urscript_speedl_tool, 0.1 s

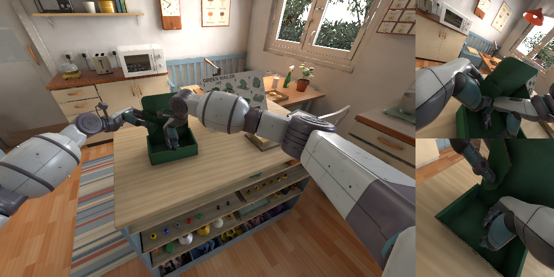R -167 522 604, 5 94 -34, -54 31 78, 30, tips 22 32 153, 30 84 155, 6 83 154. L -264 408 653, 85 47 22, 25 0 -97, 19, tips 22 -36 153, 30 -76 154, 5 -76 154. Base. Head -19 38. Camera 553, 0 61 79, 100 0 0

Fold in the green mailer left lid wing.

speedl(in_tool([0.000, 0.000, 0.000, 0.00, 0.00, 0.00]), a=5) # right
rq_move(158) # right
set_thumb([0.000, 0.000, 0.000]) # right
set_index([0.000, 0.000, 0.000]) # right
set_middle([0.000, 0.000, 0.000]) # right
speedl(in_tool([-0.017, 0.013, -0.026, 0.00, 0.00, 0.00]), a=5) # left
rq_move(198) # left
set_thumb([-0.001, 0.021, -0.004]) # left
set_index([0.000, 0.000, 0.000]) # left
set_middle([0.000, -0.017, 0.000]) # left
set_base([0.000, 0.000, 0.00])
set_head([0.00, 0.00])
